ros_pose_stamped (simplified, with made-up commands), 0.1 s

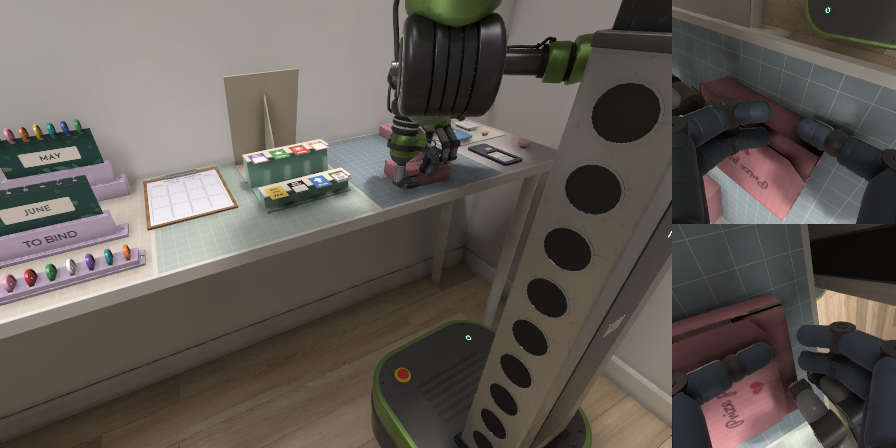R 286 -31 842, -41 8 -91, -89 17 42, 18, tips 0 -17 128, 12 18 130, -12 18 130. L 276 34 826, 4 -51 -86, -6 86 -51, 20, tips 0 19 130, 12 -18 130, -12 -18 130. Base. Camera -304 576 1199, 74 -39 -55, -48 -88 -3
right_pose: {position: {x: 0.2855, y: -0.0306, z: 0.8424}, orientation: {x: 0.622, y: -0.754, z: -0.165, w: 0.135}}
right_gripper: {position: 0.0177}
right_thumb: {thumb_x: 0.0000, thumb_y: -0.0170, thumb_z: 0.1279}
right_index: {index_x: 0.0115, index_y: 0.0178, index_z: 0.1302}
right_middle: {middle_x: -0.0115, middle_y: 0.0177, middle_z: 0.1305}
left_pose: {position: {x: 0.2762, y: 0.0343, z: 0.8263}, orientation: {x: -0.033, y: 0.964, z: -0.263, w: 0.014}}
left_gripper: {position: 0.0201}
left_thumb: {thumb_x: 0.0000, thumb_y: 0.0192, thumb_z: 0.1296}
left_index: {index_x: 0.0115, index_y: -0.0178, index_z: 0.1303}
left_middle: {middle_x: -0.0115, middle_y: -0.0182, middle_z: 0.1301}
base: {forward: 0.0000, left: 0.0000, turn_left: 0.000}

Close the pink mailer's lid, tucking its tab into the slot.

right_pose: {position: {x: 0.2846, y: -0.0311, z: 0.8540}, orientation: {x: 0.621, y: -0.753, z: -0.167, w: 0.139}}
right_gripper: {position: 0.0247}
right_thumb: {thumb_x: 0.0000, thumb_y: -0.0239, thumb_z: 0.1328}
right_index: {index_x: 0.0115, index_y: 0.0181, index_z: 0.1303}
right_middle: {middle_x: -0.0115, middle_y: 0.0178, middle_z: 0.1301}
left_pose: {position: {x: 0.2744, y: 0.0348, z: 0.8206}, orientation: {x: -0.034, y: 0.965, z: -0.260, w: 0.011}}
left_gripper: {position: 0.0192}
left_thumb: {thumb_x: 0.0000, thumb_y: 0.0190, thumb_z: 0.1295}
left_index: {index_x: 0.0115, index_y: -0.0184, index_z: 0.1302}
left_middle: {middle_x: -0.0115, middle_y: -0.0155, middle_z: 0.1330}
base: {forward: 0.0000, left: 0.0002, turn_left: 0.000}
